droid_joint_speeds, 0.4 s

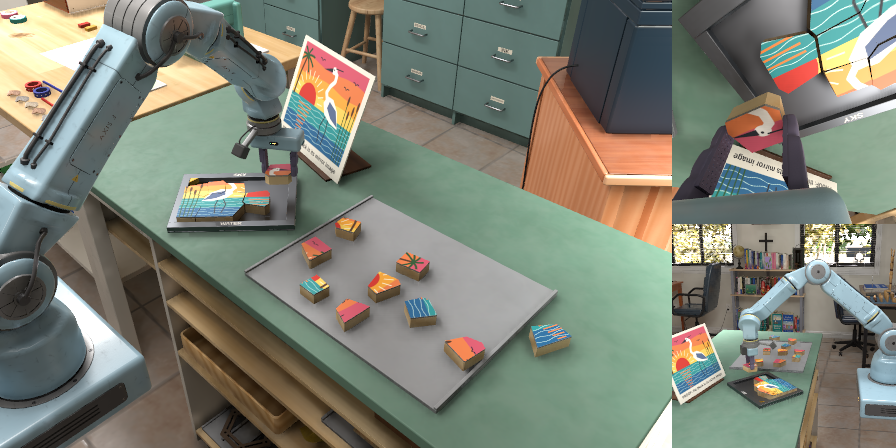R joints -2 43 12 89 -27 57 -27, 623 96 85, 0 -1 -100, -51 86 -1, 51. Torso joints 462. Base. Camera -91 -781 754, 58 56 -59, 69 -73 -1

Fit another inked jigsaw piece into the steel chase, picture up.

[-0.43, 0.04, -0.04, -0.04, 0.04, 0.01, 0.48, 0.41, 0.000, 0.000, 0.000, 0.000]
